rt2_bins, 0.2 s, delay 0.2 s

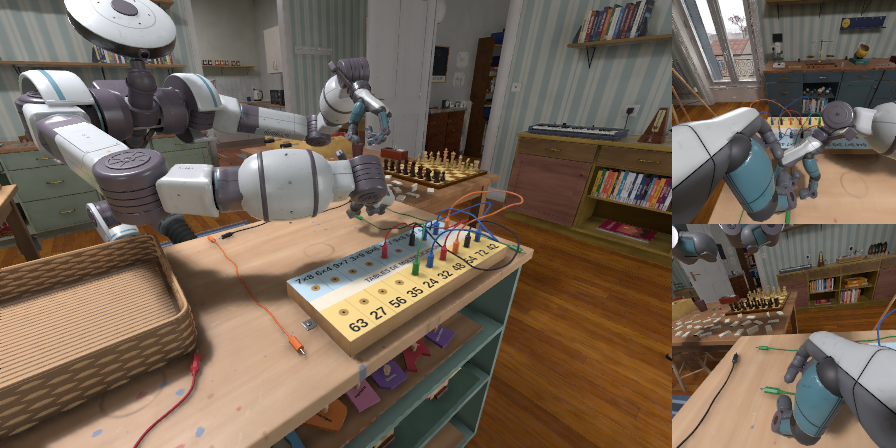R 778 243 34, -60 23 -76, 38 92 -2, 11, tips 24 36 133, 26 81 135, 9 54 93. L 761 272 224, -1 -48 -88, -100 1 1, 11, tips 24 -36 134, 26 -81 135, 9 -54 93. Camera 1193 -467 372, -53 74 -41, 82 58 -2

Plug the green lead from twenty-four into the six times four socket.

0 122 134 120 128 127 126 230 128 128 128 128 128 128 128 128 128 128 128 128 128 128 128 231 128 128 128 128 128 128 128 128 128
